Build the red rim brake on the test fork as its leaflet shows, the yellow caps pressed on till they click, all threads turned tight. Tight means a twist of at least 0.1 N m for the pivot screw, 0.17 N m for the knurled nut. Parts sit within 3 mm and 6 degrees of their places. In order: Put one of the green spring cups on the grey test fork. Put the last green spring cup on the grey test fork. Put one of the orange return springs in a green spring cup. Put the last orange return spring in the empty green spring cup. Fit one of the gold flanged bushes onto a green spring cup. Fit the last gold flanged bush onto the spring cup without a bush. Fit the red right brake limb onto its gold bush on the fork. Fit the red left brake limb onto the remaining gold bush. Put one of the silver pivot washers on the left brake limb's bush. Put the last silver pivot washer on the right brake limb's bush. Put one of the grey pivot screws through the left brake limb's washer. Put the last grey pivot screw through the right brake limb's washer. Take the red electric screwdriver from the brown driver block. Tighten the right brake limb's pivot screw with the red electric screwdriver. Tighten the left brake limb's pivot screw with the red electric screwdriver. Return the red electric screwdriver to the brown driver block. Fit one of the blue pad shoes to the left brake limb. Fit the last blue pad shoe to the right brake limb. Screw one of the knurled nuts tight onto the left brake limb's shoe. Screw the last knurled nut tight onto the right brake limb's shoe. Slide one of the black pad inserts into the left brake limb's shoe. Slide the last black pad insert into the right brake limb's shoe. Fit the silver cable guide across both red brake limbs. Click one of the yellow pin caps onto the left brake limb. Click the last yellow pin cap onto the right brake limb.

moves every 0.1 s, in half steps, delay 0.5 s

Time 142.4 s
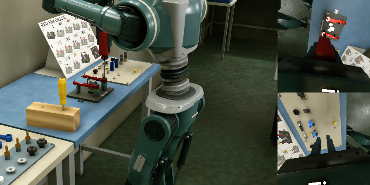C523 R490647758500600500593500463020e563576767 L470625687500600500406500535042e429567624

L472504438
L477506445500502500500
L487508458
L493512479
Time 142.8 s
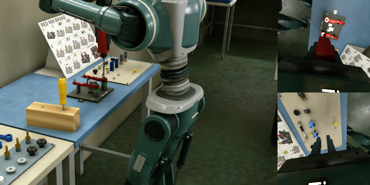C523 R490647758500600500593500463020e563576767 L469620684500600501407499537042e428564619

L497518493
L499514498497500499500
L499508498
hold
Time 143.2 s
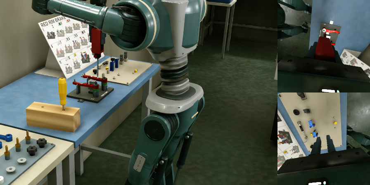C523 R490647758500600500593500463020e563576767 L464619671499600500408499539042e424564607

hold
hold
hold
hold
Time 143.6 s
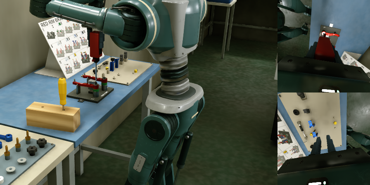C523 R490647758500600500593500463020e563576767 L463622668500600499408500539042e423566604

L500500500
L500504500
L500506500
L500506500
hold
L500502500
hold
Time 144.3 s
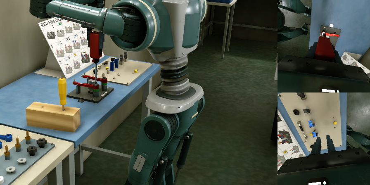C523 R490647758500600500593500463020e563576767 L463623668500600499408500539042e423567604

hold
L500504500
L500508500
L500510500
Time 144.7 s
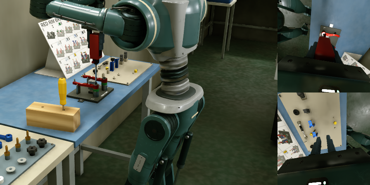C523 R490647758500600500593500463020e563576767 L463624668500600499408500539042e423567604

hold
L500512500
hold
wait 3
L500512500
